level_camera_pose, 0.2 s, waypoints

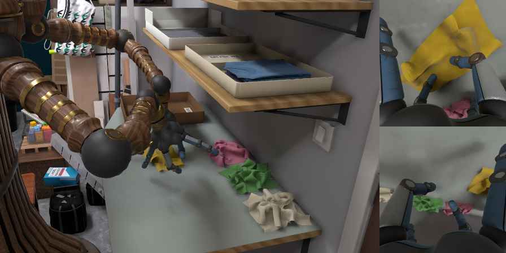R -18 660 1148, 39 90 16, 16 -24 96, 54, tips 0 -37 179, 145 0 158, 0 37 179, -146 0 157. L -107 720 1385, 0 100 0, -46 0 89, 55, tips 0 37 179, 144 0 160, 0 -37 179, -145 0 158. Camera 1552, 1 41 91, 100 -3 0
R496665537539590516516476596054t500500500i500500500m500500500r500500500 L473680596500600500454500589055t500500500i500500500m500500500r500500500

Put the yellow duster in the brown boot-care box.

R496665537540590516516476596054i501500499 L474683597500600500454500589055i504500496r499500499
